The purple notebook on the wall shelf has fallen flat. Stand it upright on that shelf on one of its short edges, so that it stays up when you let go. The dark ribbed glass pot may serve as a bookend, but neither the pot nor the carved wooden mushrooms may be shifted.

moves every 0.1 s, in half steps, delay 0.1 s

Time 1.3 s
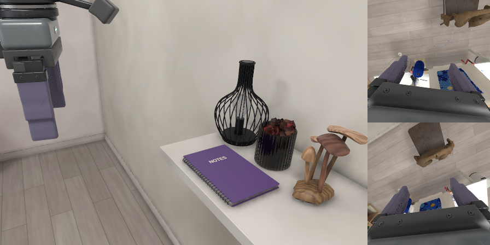C525 R457539340501600501530500405094e399469289 L381555412502600499521498402094e328475468

hold
B501502504
B504506516
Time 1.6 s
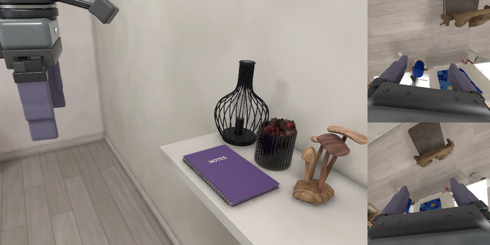C525 R457539340501600501530500405094e399469289 L381555412502600499521498402094e328475468

B507512532
B510518546
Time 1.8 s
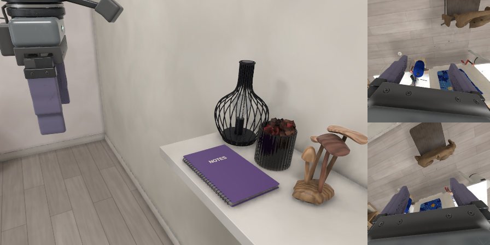C525 R458539346501600501533500406094e400469292 L379555416502600499525498403094e326475470

B513522556
B515525564
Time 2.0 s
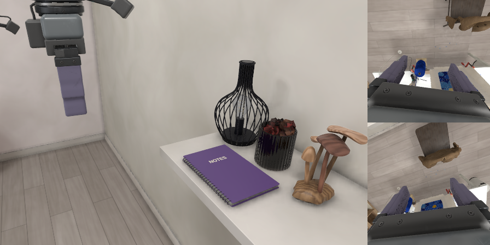C525 R459539368501600501543500410094e408469310 L373555429502600499534498406094e313475478

B515526568
B514526567
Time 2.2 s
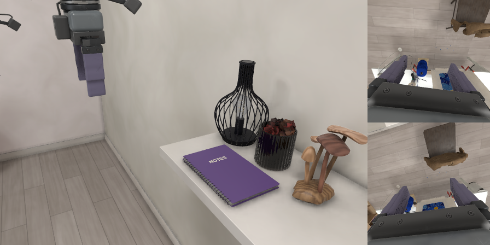C525 R458539390501600501552500415094e413469327 L366555442502600499544498410094e301476483

B513524562
B512521555
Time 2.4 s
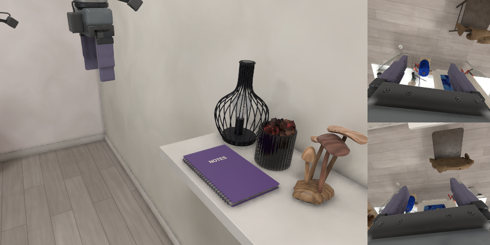C525 R455539405501600501559500419094e415469335 L360555450502600500551498414094e295476486

B510517544
B507512529
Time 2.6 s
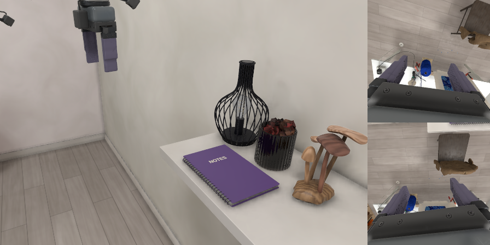C525 R451539425500600501566500425094e417469355 L352555460503600500559498419094e280476490

B503505514
hold
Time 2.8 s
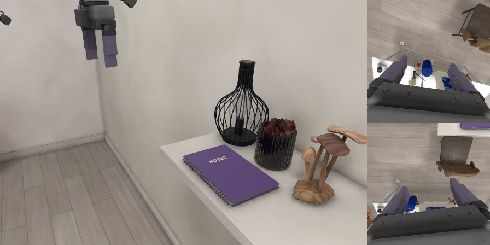C525 R449539430500600501568500427094e417469358 L349555462502600500561498421094e278476491

hold
hold
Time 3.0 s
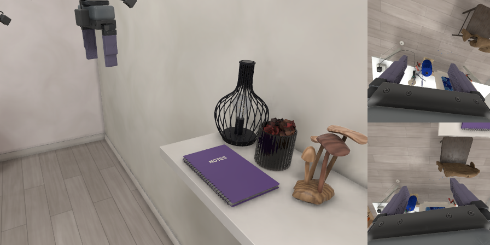C525 R449539429501600501568500427094e418469359 L349555462502600500561498421094e277476490

hold
hold
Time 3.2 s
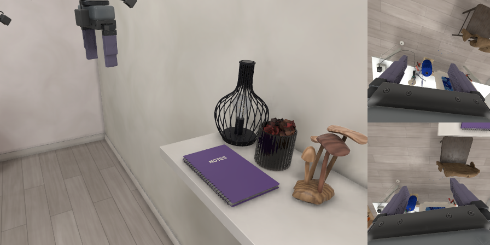C525 R449539429500600501568500427094e418469358 L349555462502600500561498421094e277476490

R507506498502504501500
R513516498504510499460
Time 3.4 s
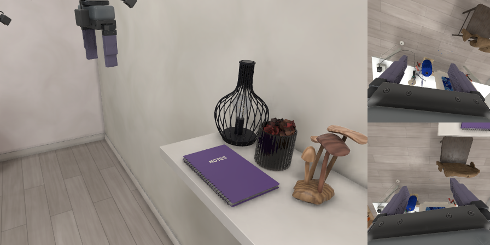C525 R450539429500600502567501426094e418469358 L349555462502600500561498421094e277475490

R522528497507518498460
R532536494511524498460
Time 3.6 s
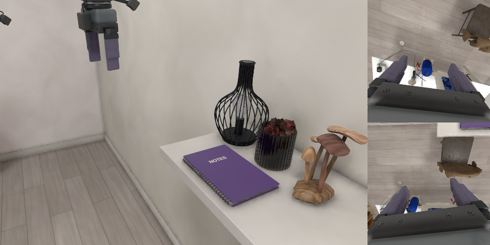C525 R452542429501600504562503422094e421472356 L349555462502600500561498421094e277475490

R541540493513530498500
R544542495516532497460
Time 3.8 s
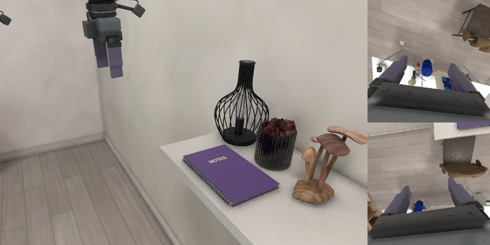C525 R457547428502600509553507415071e425476352 L349555462502600500561498421094e277476490

R547542493516532497460
R548542491516534497460
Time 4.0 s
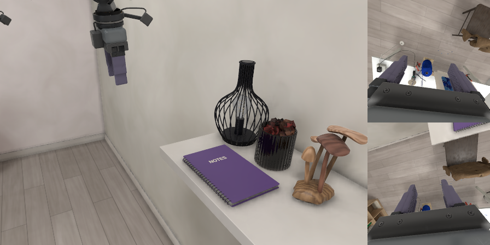C525 R462551428505599515542512410051e429481347 L349555462502600500561498421094e277476490

R548540491516534497460
R547538493516534497463
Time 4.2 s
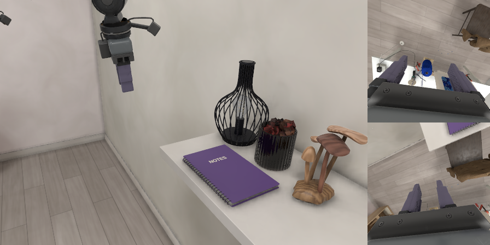C525 R466555427507598519532516407029e431484345 L349555462502600500561498421094e277476490

R549536492516534497500
R552534491516534497500
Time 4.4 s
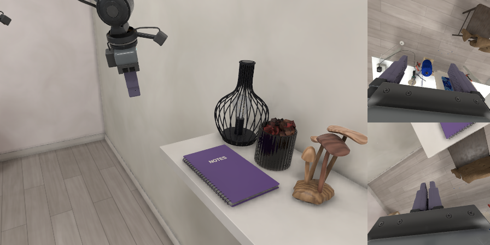C525 R471559426511597524520521404001e434489342 L349555462502600500561498421094e277476490

R552532491516532497500
R552532491516532497500
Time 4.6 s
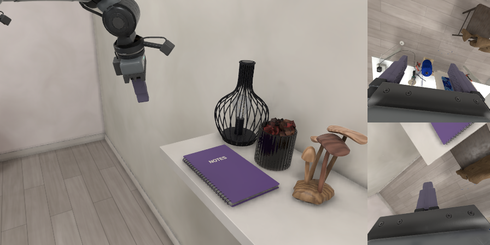C525 R479564425516594529505529404000e437496337 L349555462502600500561498421094e277476490

R552532491516534497500
R555530490516534497500
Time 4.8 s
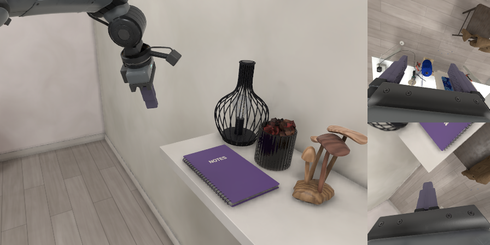C525 R483566424519593532496533406000e438498335 L349555462502600500561498421094e277476490

R555528488517534495500
R555526488516534497500
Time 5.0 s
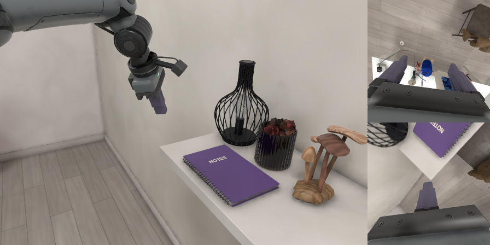C525 R489570423525590535484539409000e439503333 L349555462502600500561498421094e277476490

R557524488516534497500
R559524489514534496500
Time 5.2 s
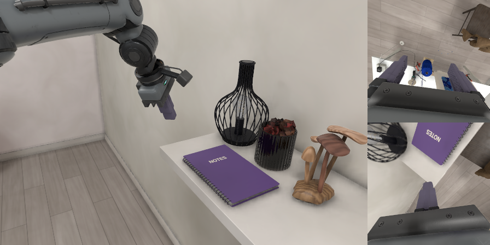C525 R497573422532587537470546417000e441510330 L349555462502600500561498421094e277476490

R558524487514532496500
R558520487516532497500
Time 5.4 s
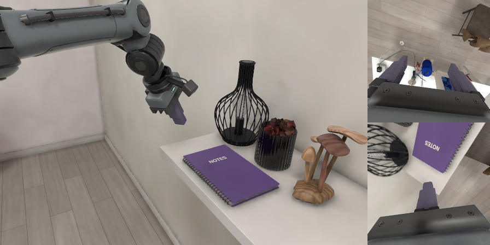C525 R504576420537585537460551424000e442513330 L349555462502600500561498421094e277475490

R560518487516534497500
R562518486516534497500
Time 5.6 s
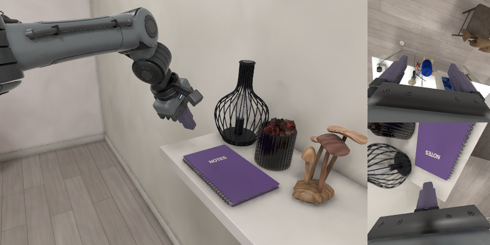C525 R510578419543582537451556433000e443516330 L349555462502600500561498421094e277476490

R560518485516534497500
R559514485516532497500
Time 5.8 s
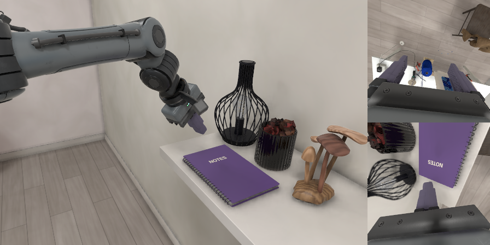C525 R516580418547580537445559441000e443517330 L349555462502600500561498421094e277475490

R553510487514528496500
R544510490511524498500
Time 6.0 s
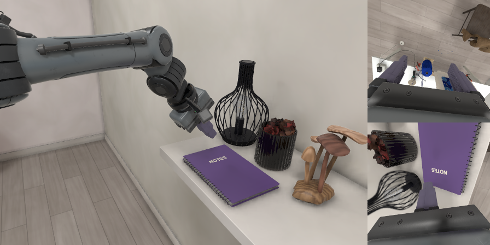C525 R523581416553577535438563454000e444518331 L349555462502600500561498421094e277475490

R532506494507516498500
R520502497503508499500
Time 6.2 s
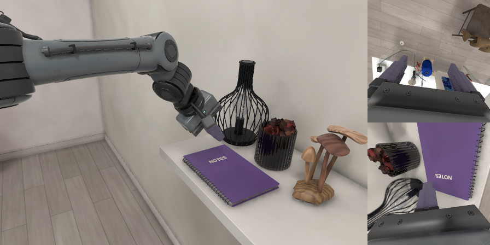C525 R527582415555576534435565460000e445518332 L349555462502600500561498421094e277475490

R510500497503504499500
hold
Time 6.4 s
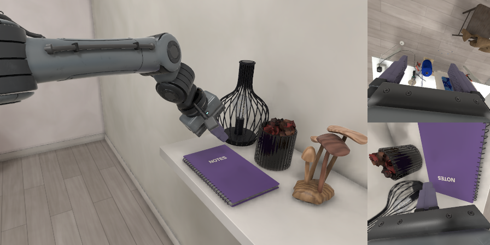C525 R529582415556575534435566462000e445518333 L349555462502600500561498421094e277475490

hold
hold
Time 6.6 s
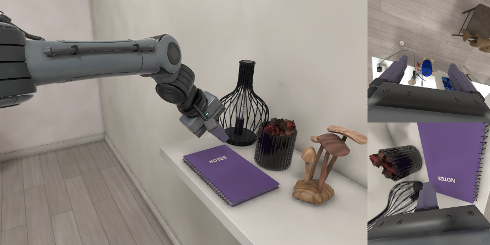C525 R528582415556575534435566462000e445518332 L349555462502600500561498421094e277475490

R509506503
R522514510
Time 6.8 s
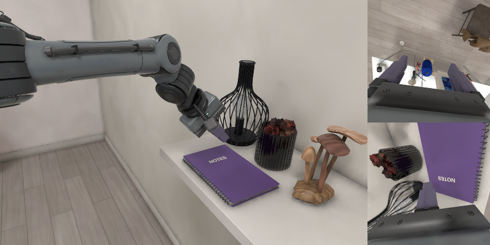C525 R529582415556575534435566462000e445518332 L349555462502600500561498421094e277475490

R538524518
R551532524
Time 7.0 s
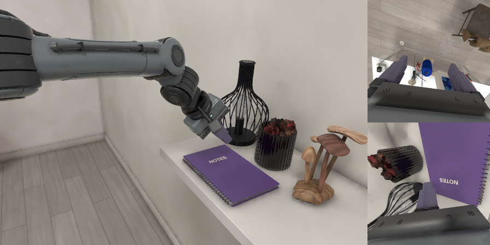C525 R533585417556575534435566462000e446516338 L349555462502600500561498421094e277475490

R556538528
R555540530
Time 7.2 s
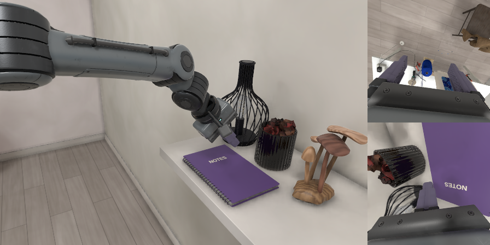C525 R538589419556576534435566462000e447515342 L349555462502600500561499421094e277475490

R544536524
R533532516
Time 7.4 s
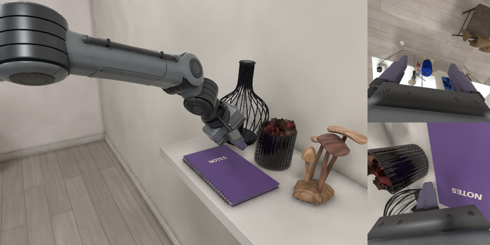C525 R545594423556576534435565462000e450516354 L349555462502600500561499421094e277475490

R518526509
R506522502
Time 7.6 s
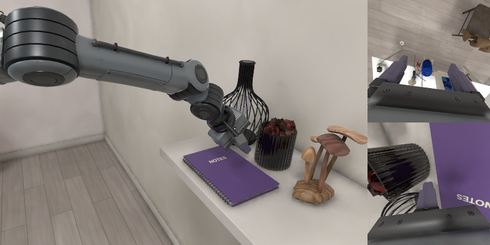C525 R547597424556576534435565462000e451517357 L349555462502600500561499421094e277475490

R501516498
R498512495
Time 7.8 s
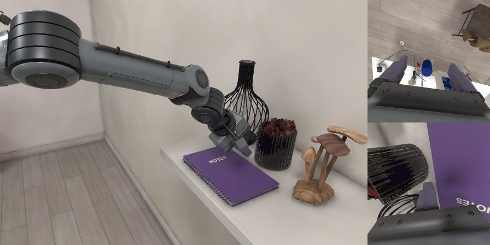C525 R547599424556575534435566462000e451519358 L349555462502600500561499421094e277475490

R491506490
R486502485
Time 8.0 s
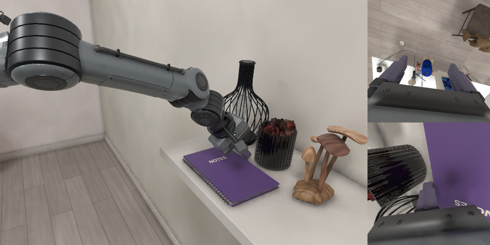C525 R546600423556575534435566462000e451519357 L349555462502600500561498421094e277475490

R480500478
R474502472
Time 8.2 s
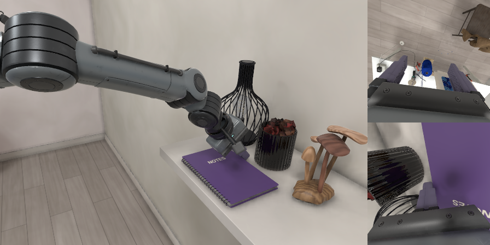C525 R545600422556575534435566462000e451519355 L349555462502600500561498421094e277476490

R470502470
R473502474
